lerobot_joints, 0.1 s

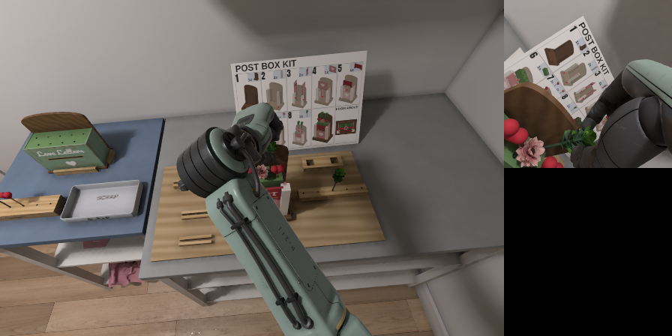R joints -21 9 108 -46 -83 18, 620 26 1075, 9 -49 -87, 95 -22 22, 10, tips 19 36 148, 21 76 150, 9 54 78, -13 51 69. Torso joints 815. Base. Camera 283 143 1506, 56 -12 -82, -28 -96 -5
{"j1.pos": -20.5, "j2.pos": 9.4, "j3.pos": 107.7, "j4.pos": -46.1, "j5.pos": -83.4, "j6.pos": 17.9, "grip.pos": 9, "thumb_x.pos": 19.1, "thumb_y.pos": 35.9, "thumb_z.pos": 148.3, "index_x.pos": 21.0, "index_y.pos": 75.9, "index_z.pos": 149.6, "middle_x.pos": 8.6, "middle_y.pos": 53.8, "middle_z.pos": 78.1, "ring_x.pos": -13.4, "ring_y.pos": 50.9, "ring_z.pos": 69.2, "t1.pos": 814.7, "forward.pos": 0.0, "left.pos": 0.0, "turn_left.pos": 0.0}

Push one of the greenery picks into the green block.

{"j1.pos": -20.5, "j2.pos": 9.2, "j3.pos": 107.3, "j4.pos": -46.0, "j5.pos": -82.8, "j6.pos": 18.4, "grip.pos": 0, "thumb_x.pos": 20.2, "thumb_y.pos": 42.4, "thumb_z.pos": 146.6, "index_x.pos": 21.9, "index_y.pos": 69.1, "index_z.pos": 147.8, "middle_x.pos": 8.6, "middle_y.pos": 53.8, "middle_z.pos": 78.1, "ring_x.pos": -13.3, "ring_y.pos": 50.9, "ring_z.pos": 68.8, "t1.pos": 814.7, "forward.pos": 0.0, "left.pos": 0.0, "turn_left.pos": 0.0}
